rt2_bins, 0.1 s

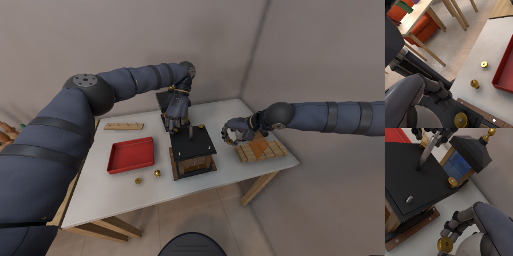R 477 -157 171, 0 0 -100, 78 62 0, 18, tips 14 31 124, 24 65 125, 6 64 125, -10 42 58, -22 41 53. L 530 75 202, 0 1 -100, 94 -33 -1, 33, tips 15 -22 125, 24 -71 125, 6 -71 125, -10 -40 66, -21 -39 59. Base. Head 0 45. Camera 131 0 590, 71 0 -70, 0 -100 0

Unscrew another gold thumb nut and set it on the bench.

0 128 127 112 128 128 121 248 128 128 128 128 128 128 128 128 128 128 129 127 128 128 127 128 128 128 128 128 128 167 128 128 128 128 128 128 128 128 128 128 128 128 128 128 128 128 128 128 128 128
